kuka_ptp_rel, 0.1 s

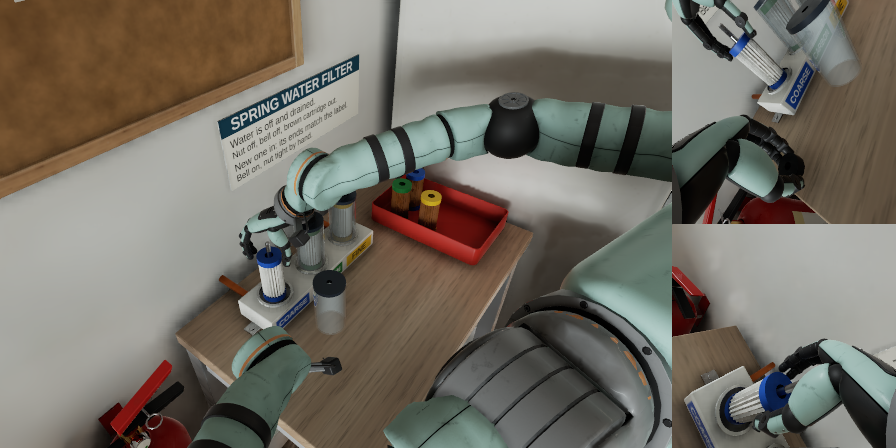R joints 97 -1 -85 53 82 -59 64, 519 221 139, 1 -1 -100, 80 59 0, 55, tips 13 5 105, 18 73 106, 3 74 105. L joints 5 73 -29 131 47 -65 71, 368 303 38, 0 0 -100, -99 14 0, 21, tips 11 -22 104, 18 -56 105, 3 -55 104. Torso joints 281. Base. Camera -13 420 670, 65 -42 -64, -55 -84 -1

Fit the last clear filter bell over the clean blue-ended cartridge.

R: PTP_REL {A1 0.79, A2 2.50, A3 0.35, A4 4.36, A5 -0.07, A6 -1.14, A7 2.65}
R: GRIP(76.0)
L: PTP_REL {A1 0.05, A2 -0.02, A3 -0.02, A4 -0.01, A5 0.04, A6 -0.05, A7 0.00}
L: GRIP(5.6)
